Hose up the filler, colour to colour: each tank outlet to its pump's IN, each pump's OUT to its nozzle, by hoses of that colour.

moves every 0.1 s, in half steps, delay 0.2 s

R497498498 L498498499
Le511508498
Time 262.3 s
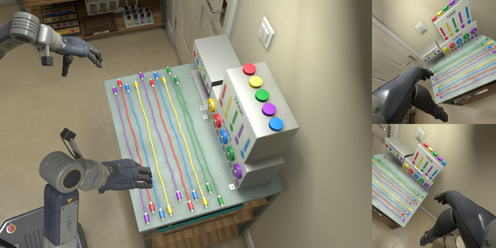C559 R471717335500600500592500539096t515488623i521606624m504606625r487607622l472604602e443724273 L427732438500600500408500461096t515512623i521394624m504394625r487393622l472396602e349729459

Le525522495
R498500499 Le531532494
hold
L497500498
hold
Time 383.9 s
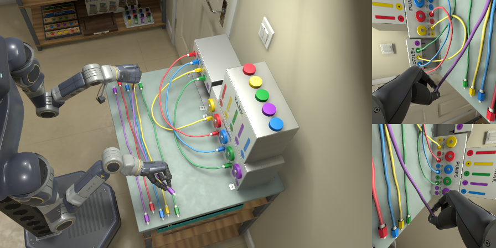C559 R499804365553566447571501571000t515538625i517557626m507545564r490543557l478541551e405814339 L463797485515565574402500520000t515463625i516443626m507455564r490458557l478459552e373813453

R518476491502464501500t500513496i501485495 L525458466498536499500t501488496
R525486493501464503500t500511496i501487495 L536464467497534501500t501489497
R535496496501464503500t500510497i501488496 L543474470497534501500
R546508500501464503500t501509498i502490497 L555484473496536501500
R554518501501464503500m500500501 L562490476495536503500
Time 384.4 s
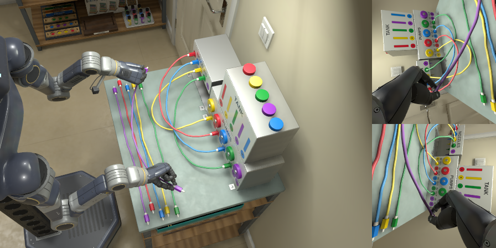C559 R506798363567567468543501590000t515537625i516556626m507545563r490543556l478541551e409814339 L472786475538567564414499552000t515463625i516444626m507455564r490458557l478459552e382808469

R560524502502462501500t501510497i502489496 L567494475497536503500t501487496i502512496
R562526503502462501500r500500501l500500501 L569496476497536501500t501485495i502514495
R562524503501464503500 L571496476497536501500t501484495i502515495m500500499r500499499
R562524503499464502500t501511497i502487496 L571498476497536501500t502482494i503517494l500500499
R562526503500464500500t501510497 L570498478497536501500t501481493i503518493
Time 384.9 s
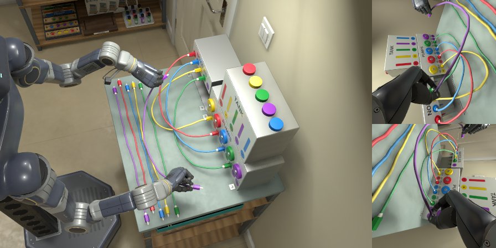C559 R522804365572569493509500600000t515538625i516557626m507545564r490543557l478541551e423812336 L491785468555570546437499577000t515463625i516444626m507455564r490458557l478459552e393799481

R561528505502466501500 L569500482497534501500t502479493i504519493
R565534508501470503500 L571512489497530501500
R565538512499474502500 L570526499497526501500i502519492
R558540514500482500500t501512496i502486495r500500499 L562532509498520499500
R550536514501488498500t501514496i502485495l501500499 L552532514499512497500
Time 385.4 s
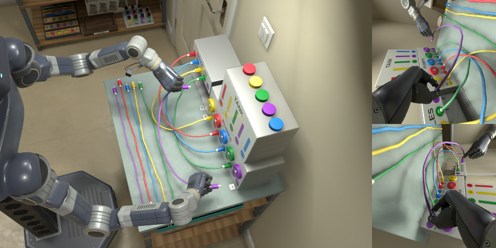C559 R541813367569570516478500598000t515537625i516557627m507545564r490543557l478541552e442804331 L511787463564572526463499593000t516460625i525445627m507455563r490457556l478459551e406789486

R542524513t501515495i502483494m500500499 L539522515
R530510512t501517494i503482493 L528510511e521482500
R515502505t502519493i504480492 L515502505t503486495i495516494l500499500
Rt501517494i503482493 Lt502491497i494511496
Rt499512496i498487495r499501499l500501500 Lt503493497i496510496
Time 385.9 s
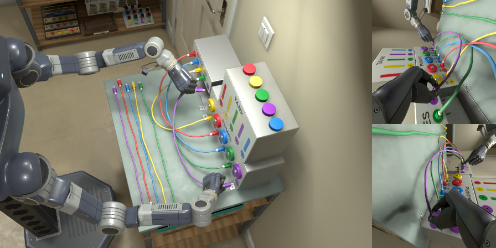C559 R553820371568570521471500596000t516537625i517556627m507545563r490543556l479541551e453795332 L524793466566572520471500596000t513458624i523445626m507455563r490457556l478459551e414783486

Rt499510497i496489496r499500500 Li501512496m500500501l501501501
Rm500500501l500500501 Lt507491498r500501501
hold
Rr500500501
hold
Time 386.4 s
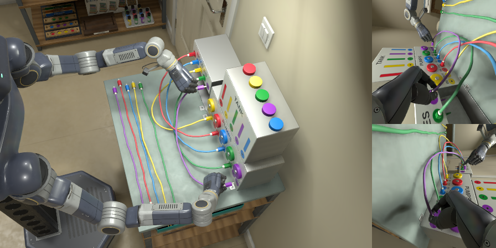C559 R553820371568570521471500596000t513537625i516556627m507545563r489543556l478542551e454795332 L524793466567572520471500596000t509460624i517444626m507455564r490457557l478459552e414783486

hold
L498500499499498504500
L496500499498496508500
L496498499498494512500
L496498499498492512500
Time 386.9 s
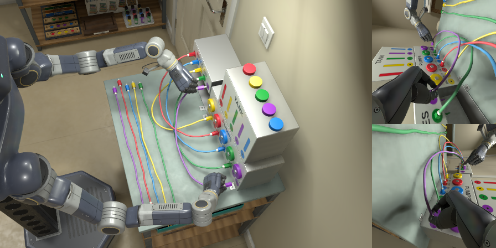C559 R553820371568570521471500596000t513537625i516556627m507545564r490543557l478542552e454795332 L524793466565573521469500595000t509459624i517444627m507455564r490458557l478459552e415783486

L496500499496492511500
L496500499496492511500
L497500501496492511500
L497500501497494510500
L496498499499496504500
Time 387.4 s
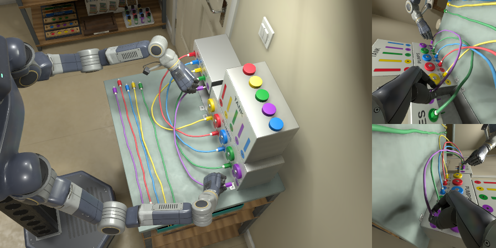C559 R553820371568570521471500596000t513537625i516556627m507545564r490543557l478542552e454795332 L523794466555581523463499593000t509459624i517444627m507455564r490458557l478459552e418780486

L496498499
hold
hold
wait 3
R504498501 L503498503
R510496503 L508498509
